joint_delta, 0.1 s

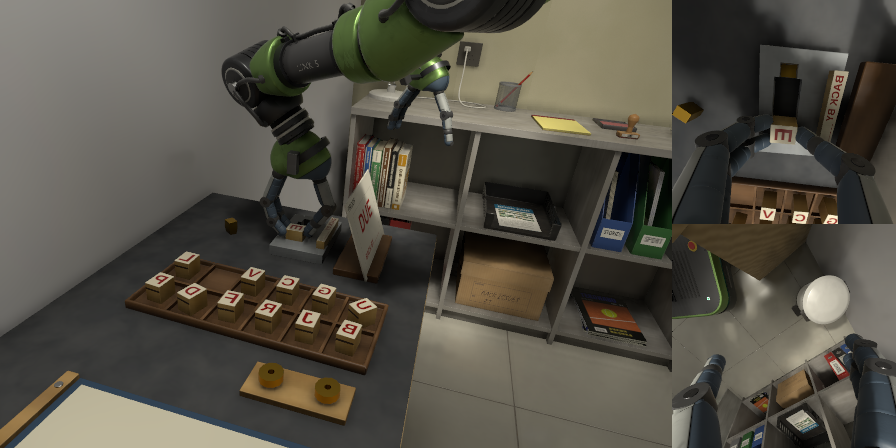R joints 0 42 34 0 -116 0, 613 -222 124, 0 0 -100, 100 0 0, 126, tips 0 -75 146, 12 74 147, -12 74 147. L joints 0 25 49 21 -107 31, 535 185 39, 2 0 -100, -85 -53 -2, 23, tips 0 20 145, 12 -20 147, -12 -20 147. Torso joints 742. Base. Camera 39 607 363, 63 -64 -44, -69 -72 8

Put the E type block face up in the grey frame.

L500505484499510496485t500488496i500512496m500511496 B500500500
